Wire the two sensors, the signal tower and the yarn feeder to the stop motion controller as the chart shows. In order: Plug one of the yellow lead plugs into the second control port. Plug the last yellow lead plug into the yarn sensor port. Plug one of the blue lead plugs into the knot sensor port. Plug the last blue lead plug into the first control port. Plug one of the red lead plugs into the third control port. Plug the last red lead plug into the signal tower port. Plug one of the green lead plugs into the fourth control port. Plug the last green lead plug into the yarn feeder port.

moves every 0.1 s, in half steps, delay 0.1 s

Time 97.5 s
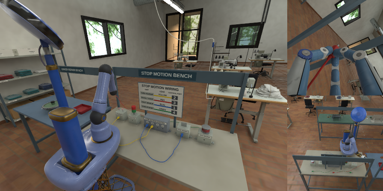C522 R400604597469502595582450528007t500486645i504502641m486508645e427541483

R496418501519524505500
R496416499519524505500
R496416499520524503500t499522486i495497497m524475476
R498416500520524501500t499522486
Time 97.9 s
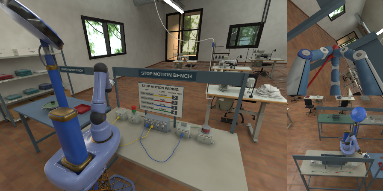C522 R400586597485488598587450507007t500486645i504502641m486508645e421537476

R498418501518524500500t499522486
R498416501518524500500t499522486
R496416499518524500500t499522486
R496414499517524498500t499522486m523474476
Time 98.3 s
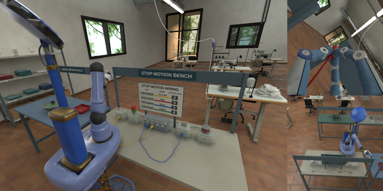C522 R400567597503475597586451485007t500486645i504502641m486508645e416536472

R496416501515524498500t499522486
R496418501515524498500t498520488i499499500m521476480
R493418502513522497500t498521487i497498498m522476478
R491416504513520497500t498519488i500499500m521477480
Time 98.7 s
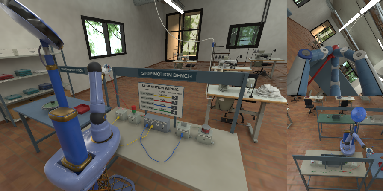C522 R400549597519464591581453464007t500486645i504502641m486508645e413535471

R488416505513520497500t498516490i504501502m518480484
R486418505511520497500t498519489i501499501m521478481
R486420507511520497500t498523486i497498499m524477478
R484418506512520495500t498525484i492495495m526476475
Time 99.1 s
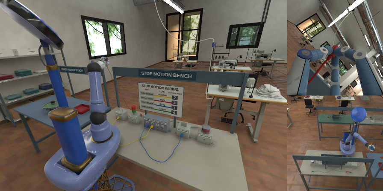C522 R398531598532456584573455449008t500485644i506502642m487508645e411536474

R482420506510522494500t498524485
R483420502507524496500t498522487m524476477
R484424496507524496500t498521487i493496496m523476478
R488434481505524497500t498522487i493497496m524476477
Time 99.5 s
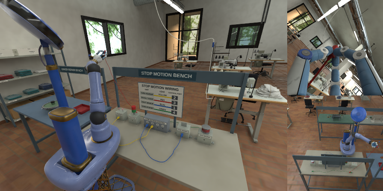C522 R395513599544450575562456434007t500486644i505501642m487508645e407539481

R495446464500524500500t498523486m524475476
R502460443497520503500t498523486
R507474432497518505500t498522486m523475477
R510482428495514505500t498522486i494497496
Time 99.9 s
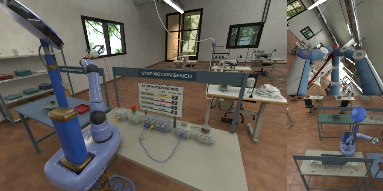C522 R394502591556451566550456425007t500486644i505501642m487508645e404540482

R507490438494510507500t498522486
R508494452497508505500t498522486
R505496472497506503500t498522486i494498496
R503498488t498520488i497499498m521476480
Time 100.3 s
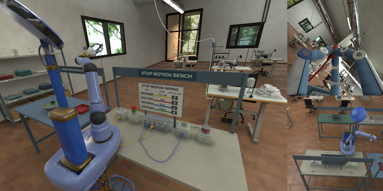C522 R396499578563455563545455423007t500486644i505501642m487508645e404537473

Rt498518490i499501500m518478483
Rt498516491i501502501m517480485
Rt498517490m518479484
Rt498517490
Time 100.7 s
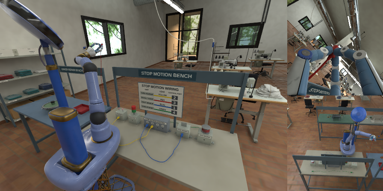C522 R396499576564456563544455423008t500486645i505502642m487508645e404536472

Rt498517490i499500500
Rt498517490
Rt498517490 B495500500
Rt498517490i499499499 B486500500
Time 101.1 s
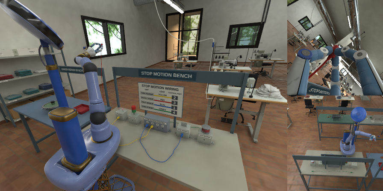C522 R396499576565456563544455423008t500486644i506503642m487508645e404536472

Rt498517490 B475500500
Rt498517490 B465500500
Rt498517490 B456500500
Rt498517490 B448499500
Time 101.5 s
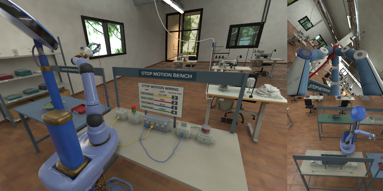C522 R392499567565456563544455423009t500486644i506503642m487508645e400536463

Rt498517490 B441499500
Rt498517490 B436500500
Rt498517490 B434500500
Rt498517490 B433500500
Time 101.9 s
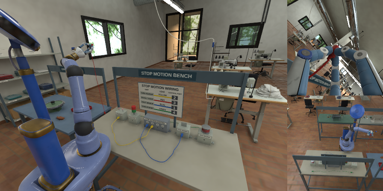C522 R382499545565456562544455423009t500486644i506503642m487508645e390536441

Rt498517490 B434500499
Rt498517490 B436499499
Rt498517490m518480484 B441499500
Rt498517490i499498499 B448500500
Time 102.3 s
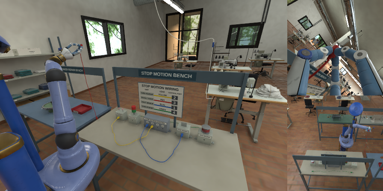C522 R370499519565456562544455422009t500486644i506503642m487508645e378536415

Rt498517490 B456500500
Rt498517490 B464500500
Rt498517490 B475500500
Rt498517490 B486500500
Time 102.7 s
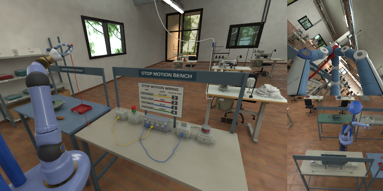C522 R361499500565456562544455422008t500486644i506502642m487509645e370536397

Rt498517490i498499499
Rt498517490
Rt498517490
Rt498517490
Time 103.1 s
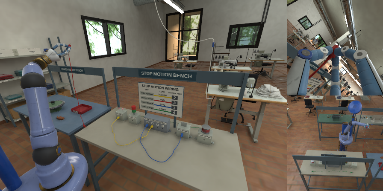C522 R360499498565456563544455423008t500486644i506502642m487509645e369536394

Rt498517491
Rt498517491
Rt498517491
Rt498517490
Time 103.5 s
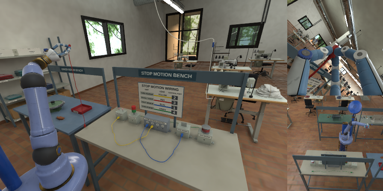C522 R360499498565456562544455423008t500485645i506502642m487508645e369536394

Rt498517490
Rt498517490
Rt498517490
R506500500500502500500t498517491
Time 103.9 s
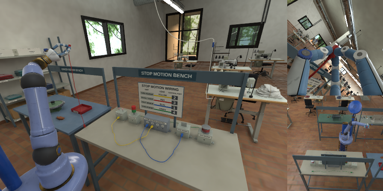C522 R360499498565456562544455423008t500485645i506502642m487508645e369536394

R515500499500506498500t498517491
R531500499503514497500t498517491
R549502500505522497500t498517491
R564504499505528495500t498517491
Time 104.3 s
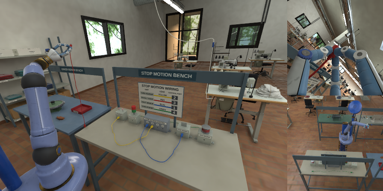C522 R364499498567455559540455420008t500485645i506502642m487508645e369536395

R577504498504532493500t498517491
R585506497504534493500t498517491
R590508496504532493500t498517491
R592510496503530495500t498518489i496499498m519479483
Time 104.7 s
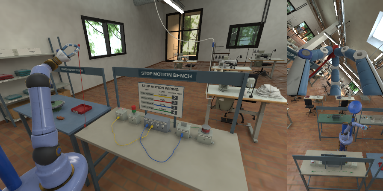C522 R380500497576450541519456412008t500485645i506502642m487508645e370538399

R593512492503526495500t498517491i498499499m517480485
R593514490501522496500t498517491
R594516488500516498500t498517490
R592518488500510500500t498518489i497499498m519479483
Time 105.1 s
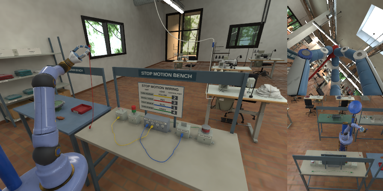C522 R400503495580446524499458409008t500485645i505502642m487508645e375539402

R590520485t498518489
R588524485500502502500t498518490
R588530485499500504500t498520488i495497496m521477480
R586536484499498506500t498518490i498499499m519478483
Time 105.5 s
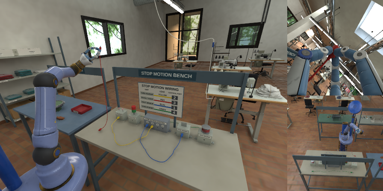C522 R420507492581445520494458409008t500486645i505502641m487508645e379537398

R582540483498498508500t498520488i495497497m521477480
R579542482498498508500t498523486i493496496m524476477
R579548481498498508500t498524485i492495495m525475476
R576552478498496508500t498522486
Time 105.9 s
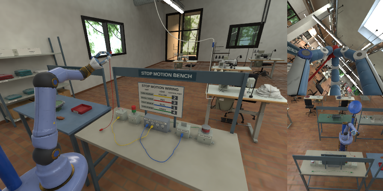C522 R438516489583449522497457410007t500486645i504502641m487508645e383536394

R572554477498496510500t498521487m523476477
R566556473498496510500t498521487i494496496m523476478
R561560472497494512500t498522487m524475477
R556564473497492512500t498522486
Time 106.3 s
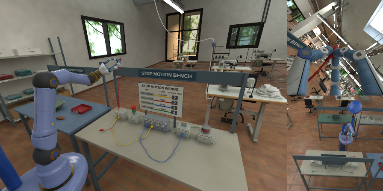C522 R454528484585454525502456410007t500486645i504501641m487508645e385535391

R553568470497492512500t498522487i494497496
R550572471495490513500t498521487m523475478
R548574473495488513500t498519489i497498499m520476481
R546576472495488513500t498522487i495497497m523475478
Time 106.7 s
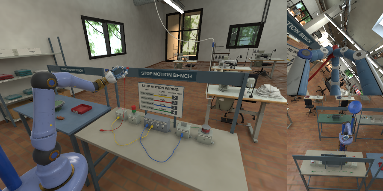C522 R465543478586461532512454412007t500486645i504502640m487508645e386534387

R543576476494486515500t498520488i498499499m521477480
R539578477494484515500t498522487i496498498m523476478
R537578476492484515500t498519489i499499500m521477481
R538580479492484515500t498518490i501500500m519478483
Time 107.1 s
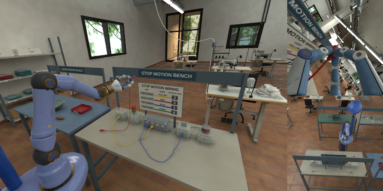C522 R475560473585471543526452416007t500485645i504502641m487508645e389534385

R536580478492484515500t498520488i498499499m521477480
R536582478490484516500t498519489i501500500m520478482
R534582478488484516500t498517490i501500501m518480484
R534582480488484514500t498520488i498499499m520478481
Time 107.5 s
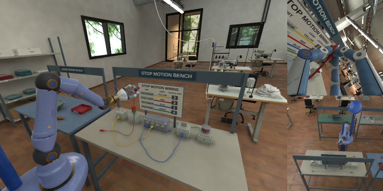C522 R483578469582483555541451423007t500485645i504502641m487508645e393535386

R533582482488484516500t498518490i500500501m518479484
R533584482488484516500t498517490m518480484
R534582480488484516500t498520489i497499499m520478482
R533582482485484517500t498518490i499500500m518479484
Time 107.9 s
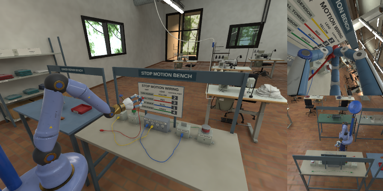C522 R490596465576496565555450433008t500485645i505502642m487508645e401538389

R533584483484486517500t498520489i497498498m520478482
R535582484482486516500t498522487i494497496m523477479
R537580484481486518500t498524485i491495494m525476476
R534578486479488517500t498523485i492495494
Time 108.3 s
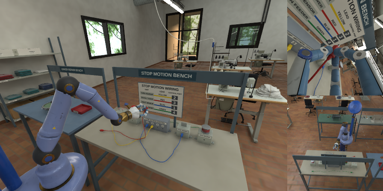C522 R497615462568513573568450446008t500486645i505502642m487508645e411542391

R533580490477488519500t498522486i493496495m524476477
R535582492477488519500t498522487m523476478
R534582494479488517500t498521487i494497496
R529584499480488516500t498522487i495497497
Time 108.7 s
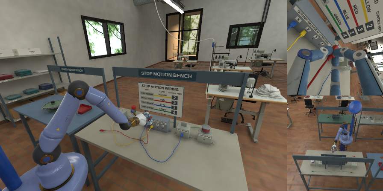C522 R504633460558533575579453460007t500486645i504501640m487508645e422548392

R526586504478488515500t498522486m524475477
R522586510480488514500t498522486
R521586516483490510500t498522486m523475477
R519580523488492507500t498522487i496498498m523475478
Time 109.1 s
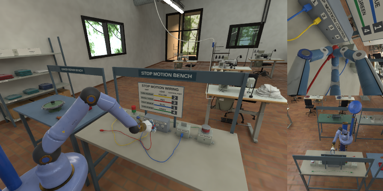C522 R510653461546550573587457475007t500486645i504501640m487508645e433558394

R516570527490492506500t498522487
R513554524493494504500t498522486
R508534516495496503500t498522486m523475477
R503516511t498522486i497498498
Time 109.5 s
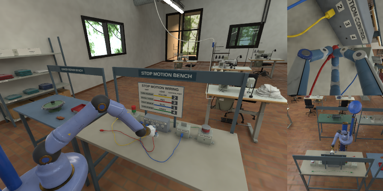C522 R513668466539558572590459484007t500486645i504501640m487508645e441570398

Rt498519488i500499500m520477481
Rt498515492i503502502m516481486
Rt498516491m517480485
Rt498518490m518480484
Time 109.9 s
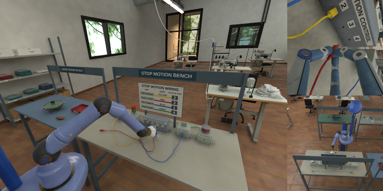C522 R514671467538559571590460485007t500485645i504501641m487508645e442572399

Rt498518490i500500501
Rt499514493i492496494m515484488
R500500506t499511495i498499498m511486491
R502502517498500500500t499513493i495498496m514484489
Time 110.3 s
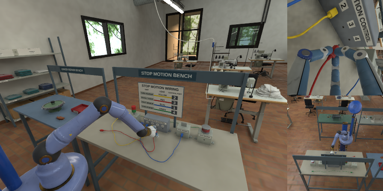C522 R514670467538559571590460485008t500485645i506502642m487509645e442572399

R502506532t499516491i495497497m517482487
R504508540498500500500t499516491
R505508545498502500500t499516491i496498497
R504506542498502500500t499517490i495497497m518481485
